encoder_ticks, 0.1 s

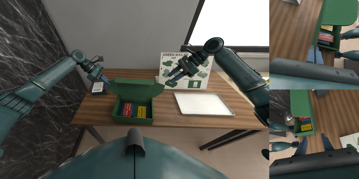R joints 60 47 -43 89 99 -91 -51, 508 -203 259, 3 61 -80, 100 -6 -1, 45. L joints 64 40 -56 77 100 -84 -64, 539 163 190, -4 -60 -80, -100 7 0, 2. Torso joints 414. Base. Head 0 45. Camera 110 0 565, 71 0 -71, 0 -100 0
2736,2588,1563,3062,3178,1015,1469,45,2774,2499,1411,2919,3183,1090,1325,2,414,0,0,2048,2048,2561

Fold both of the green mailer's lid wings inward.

2719,2582,1558,3046,3164,1030,1445,45,2774,2499,1411,2919,3183,1090,1325,4,414,0,0,2048,2049,2561
